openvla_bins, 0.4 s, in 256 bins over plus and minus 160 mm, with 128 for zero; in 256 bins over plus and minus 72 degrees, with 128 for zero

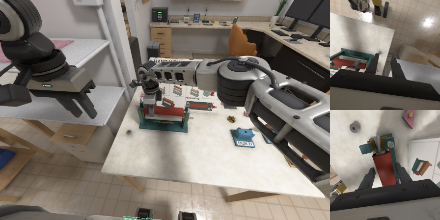R -58 -2 568, 0 67 74, 10 -74 67, 57. L -218 8 307, 0 67 75, -100 -7 6, 34. Base. Head 4 48. Camera 541, 0 -67 -74

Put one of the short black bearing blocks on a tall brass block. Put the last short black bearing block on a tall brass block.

143 106 91 128 128 128 133 128 128 128 128 128 128 78 128 128 128 128 128
